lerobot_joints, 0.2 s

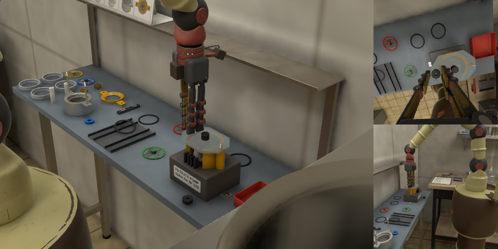R joints 19 8 32 98 0 42 -167, 521 -170 153, 0 0 -100, -52 -85 0, 32. Torso joints 265. Camera -467 -687 748, 78 41 -48, 47 -88 0
{"j1.pos": 19.1, "j2.pos": 8.1, "j3.pos": 31.8, "j4.pos": 98.2, "j5.pos": -0.2, "j6.pos": 41.5, "j7.pos": -167.4, "grip.pos": 24, "t1.pos": 265.0}

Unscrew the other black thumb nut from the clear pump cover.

{"j1.pos": 19.1, "j2.pos": 8.0, "j3.pos": 31.8, "j4.pos": 98.3, "j5.pos": -0.2, "j6.pos": 41.5, "j7.pos": -163.8, "grip.pos": 30, "t1.pos": 265.0}
